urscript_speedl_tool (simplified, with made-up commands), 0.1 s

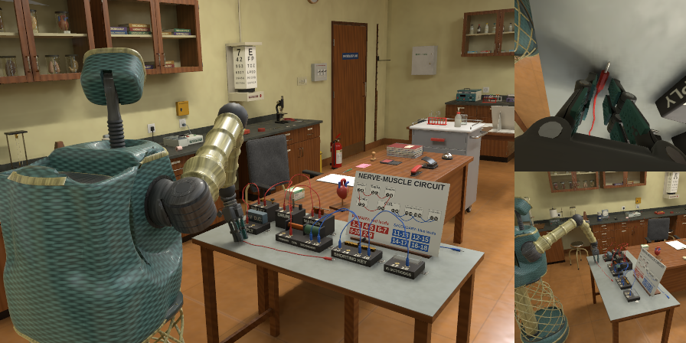R -108 790 1953, 26 94 -21, 64 0 77, 22. Base. Camera 817, -1 24 97, 100 4 0

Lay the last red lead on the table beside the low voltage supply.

speedl(in_tool([-0.014, -0.002, -0.047, 0.02, 0.30, -0.01]), a=5)
rq_move(206)
set_base([0.000, 0.000, 0.00])
